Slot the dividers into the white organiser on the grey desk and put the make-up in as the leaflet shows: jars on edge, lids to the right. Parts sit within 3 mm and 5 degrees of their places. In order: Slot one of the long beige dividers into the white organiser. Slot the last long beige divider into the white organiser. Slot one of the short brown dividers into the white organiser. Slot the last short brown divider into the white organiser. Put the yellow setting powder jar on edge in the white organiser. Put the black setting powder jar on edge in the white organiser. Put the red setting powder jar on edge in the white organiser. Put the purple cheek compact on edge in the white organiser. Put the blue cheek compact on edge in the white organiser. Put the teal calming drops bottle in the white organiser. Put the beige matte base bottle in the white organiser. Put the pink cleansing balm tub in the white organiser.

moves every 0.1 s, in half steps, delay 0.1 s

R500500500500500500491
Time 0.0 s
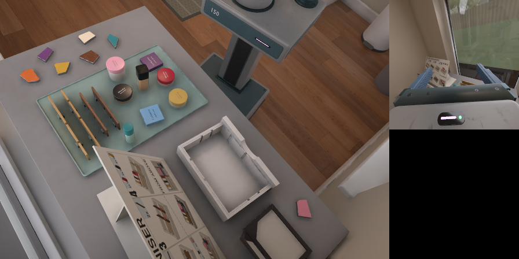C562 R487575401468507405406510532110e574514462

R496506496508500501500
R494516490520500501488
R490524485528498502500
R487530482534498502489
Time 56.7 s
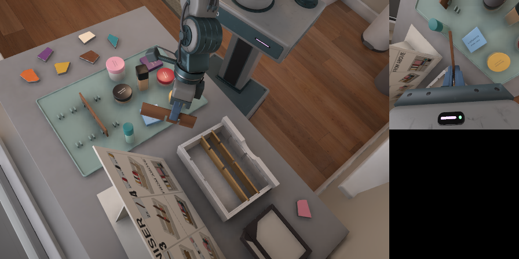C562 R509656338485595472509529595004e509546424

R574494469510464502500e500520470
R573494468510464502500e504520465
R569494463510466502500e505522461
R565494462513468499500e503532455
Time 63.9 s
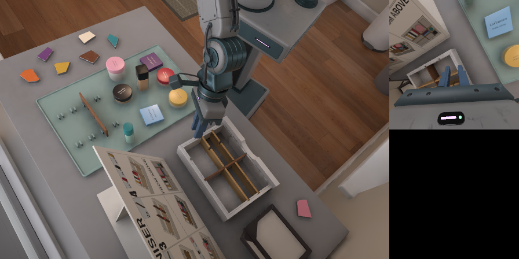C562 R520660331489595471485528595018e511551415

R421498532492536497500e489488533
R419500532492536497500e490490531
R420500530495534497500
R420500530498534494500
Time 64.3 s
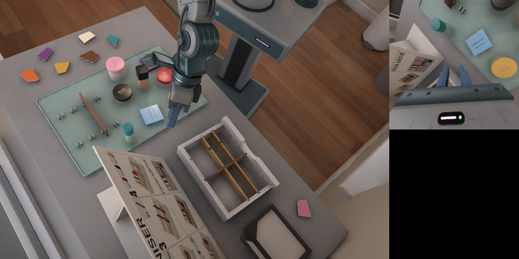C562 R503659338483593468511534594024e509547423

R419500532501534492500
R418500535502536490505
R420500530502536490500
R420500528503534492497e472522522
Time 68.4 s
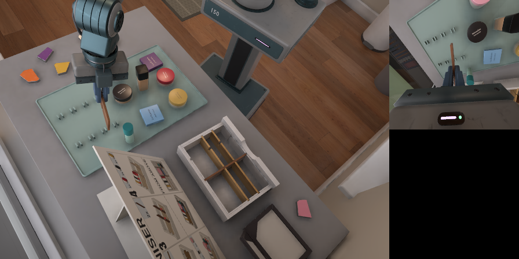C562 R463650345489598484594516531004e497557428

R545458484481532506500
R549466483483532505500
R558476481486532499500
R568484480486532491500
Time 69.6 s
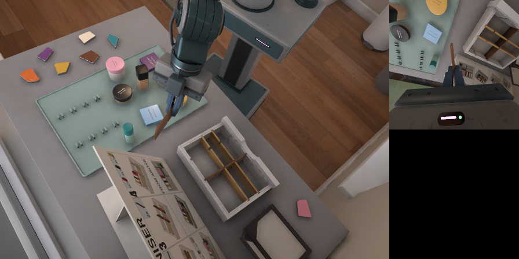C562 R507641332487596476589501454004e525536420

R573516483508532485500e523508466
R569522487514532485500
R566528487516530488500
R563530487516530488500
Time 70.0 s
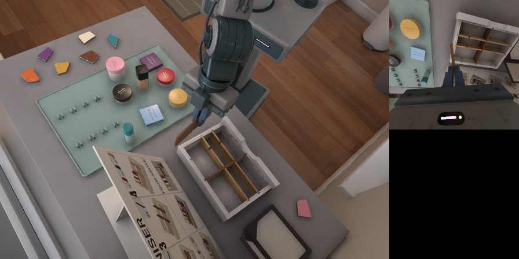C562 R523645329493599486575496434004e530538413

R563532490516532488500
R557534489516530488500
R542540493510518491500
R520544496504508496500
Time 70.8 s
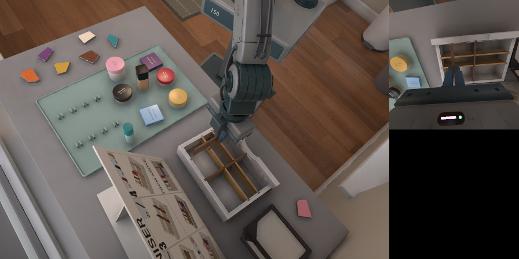C562 R537657327500600500556500417004e534547398

R496506498
R495514497
R495520497499500501500
R497520500
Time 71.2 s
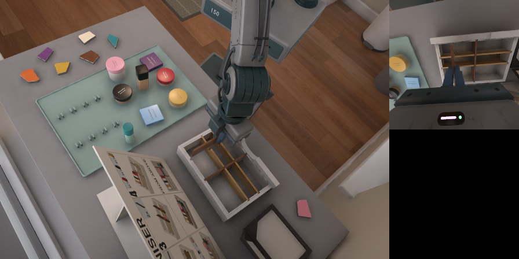C562 R536659326500600500556500417004e534548398

R500512500
hold
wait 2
R501502501
R503506503
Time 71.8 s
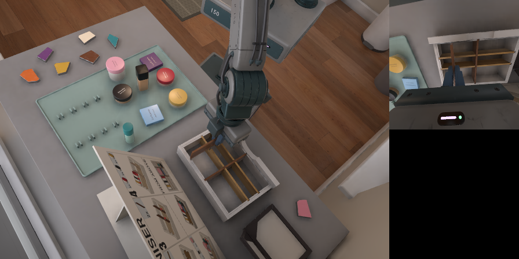C562 R536661326500600500556500417004e534549397

R505508503501502499500
R504510502
R501512501
R501512501
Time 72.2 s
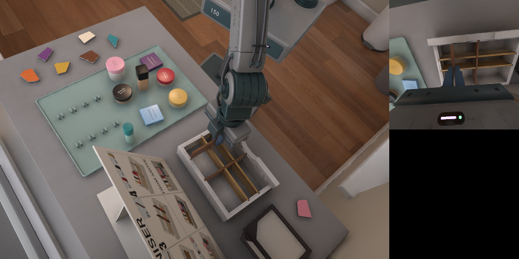C562 R537663326500600500555500417004e534550396

R501512501
R501512501
R499514501
R499512501
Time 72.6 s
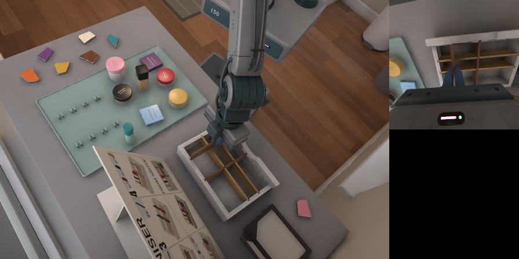C562 R537665326500600500555500417004e534551395

R499512501
R499512501
R500512500e492508497
R501512501
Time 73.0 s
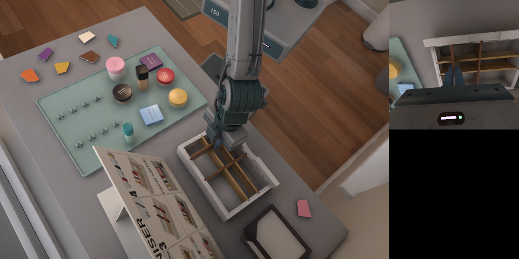C562 R537668326500600500555500417004e534552394

R501512501
R500510500
R500512500
R499512501
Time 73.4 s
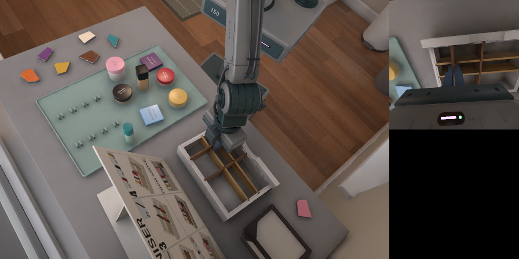C562 R537670326500600500555500417004e532554393

R499512501
R499510501
R499512501
R500512500
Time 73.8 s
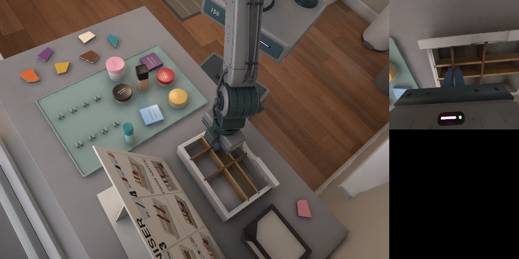C562 R537673326500600500555500417004e532555392

R500512500
R501510501
R500512500
hold
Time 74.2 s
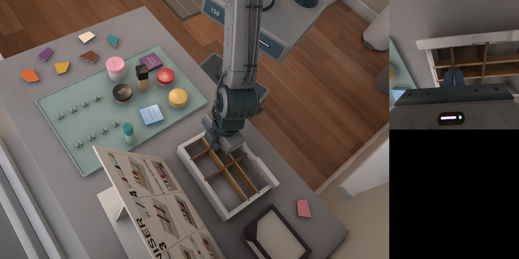C562 R537674326500600500555500417004e532556391

R500500500
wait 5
R500500500500500500515
R499500501500500500509
hold
hold
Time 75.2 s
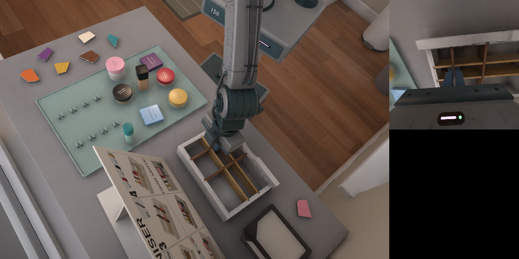C562 R537674326500600500556500417004e532556391

hold
R500500500
hold
hold
R496470504501498499500
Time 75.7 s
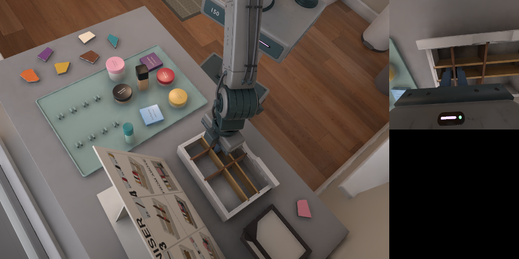C562 R536674327500600500555500417013e532556391

R489444512502496496500
R464444535508492488500
R438464557517488477504
R425482566522486473500
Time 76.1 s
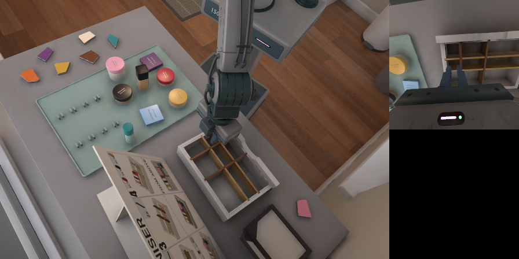C562 R531664332506600505559500419014e529551397

R426492568523486472540
R435498563526488472540e432546520
R443500556527490473527
R450502549527490473500
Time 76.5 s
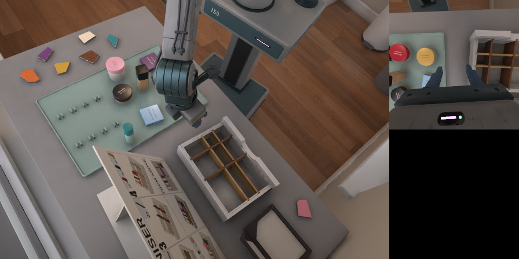C562 R516662345526594523567500425057e514557404

R459500544526492472500
R465502539527494471500
R467504535527494473500
R476504527521496479500
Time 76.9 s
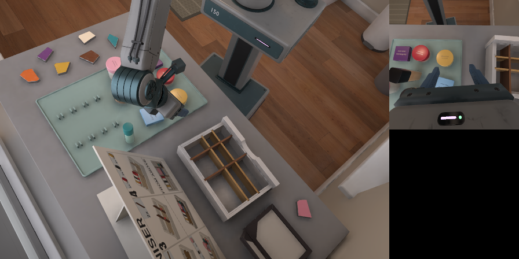C562 R507662354543580542571499429074e505570404

R483502520516498485500
R489500512509498492500
hold
hold
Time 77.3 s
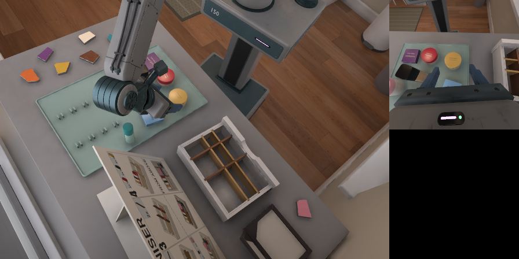C562 R504663358549571550572499431074e502579401

R506522510501500501500
R510544520
R510548520
R510538515e488514505
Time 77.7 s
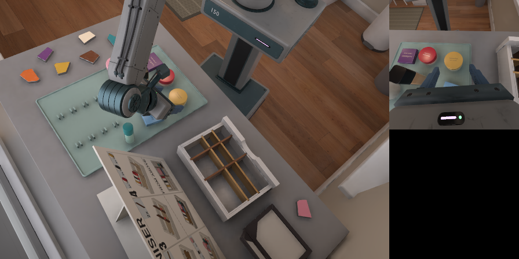C562 R506669361549571551572500431074e502580401

R512534513
R511530512500500500493
R507520507
R504510504
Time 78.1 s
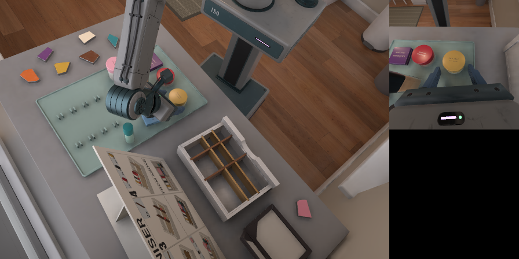C562 R508676363549571551572500431067e500582402

hold
hold
R500500500500502500477
hold
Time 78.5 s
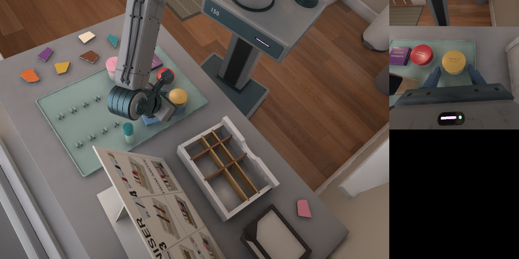C562 R508676364549571551572500431054e500583402

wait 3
R500500500500500500490
hold
hold
R500472497499498501500
R502446496494496502500
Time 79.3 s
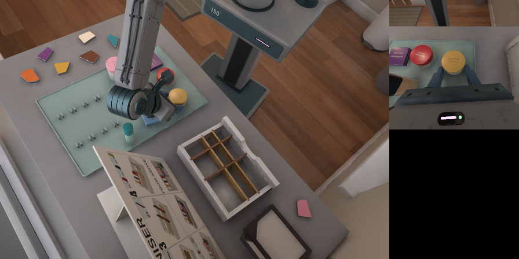C562 R508676364549571551572500430052e500583402

R505448488484494506500
R509468476474490510500
R509476471470486511500
R510476469468486512500
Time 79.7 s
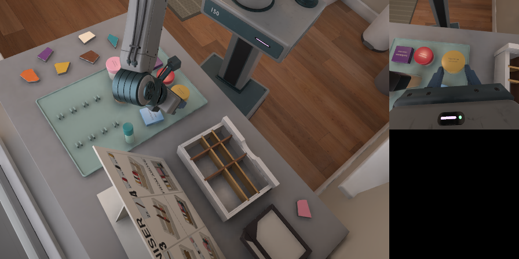C562 R509667360542580543576495435052e502572406

R510478469467486514500
R510478469467486514500
R510476469465486512500e511454533
R510476469465486512500e509458535
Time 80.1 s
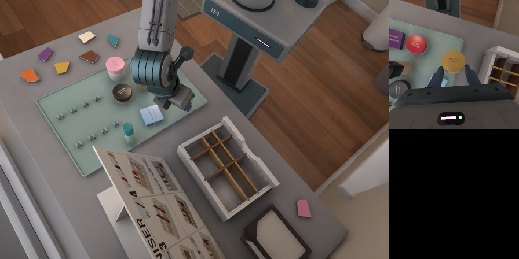C562 R512662353530592525583488446052e506560410

R510476469467486511500
R512474468468486512500
R512476465467488514500
R515478463468486512500
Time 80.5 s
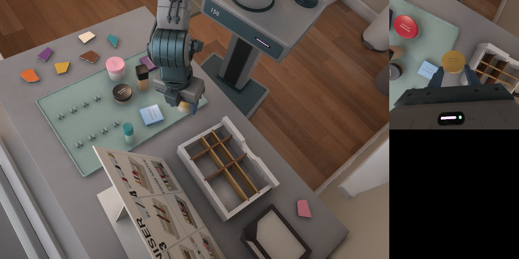C562 R514657346519598503590484459052e508551417

R521482457471480510500
R523488450474474510500
R528492444477472507500
R532496440478470506500
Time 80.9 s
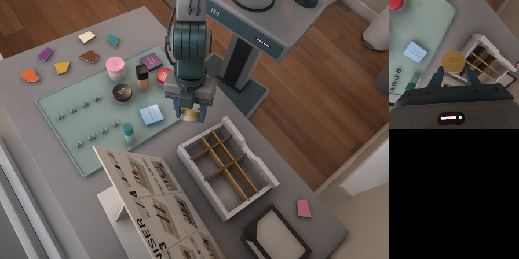C562 R519654336513598485596484478052e512547419

R535500437478470506500
R538498434478468506500e491526478
R538498434479468503500e487532477
R538498434479468500500e487534474
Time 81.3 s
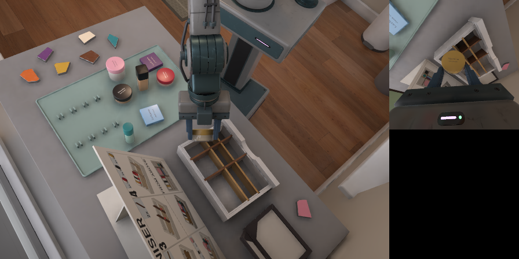C562 R527653322515595473599486504052e511551414

R539498436479468500500e487538474
R539496436479470500500e487540474
R538496437476472500500e486542478
R536494439472474498500
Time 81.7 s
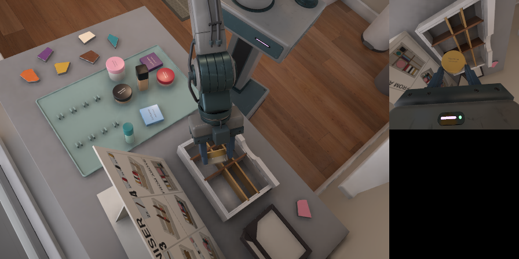C562 R535653308522590462595488529052e508559408

R535492443470476497500
R533492444469478495500
R532492445469480495500
R530496449470480497500
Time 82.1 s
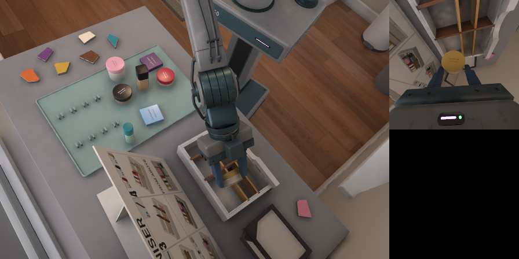C562 R543652295533579448588495547052e505569405

R521514466479486497500
R511530482489492496500
R505522493
R501508499497500500500
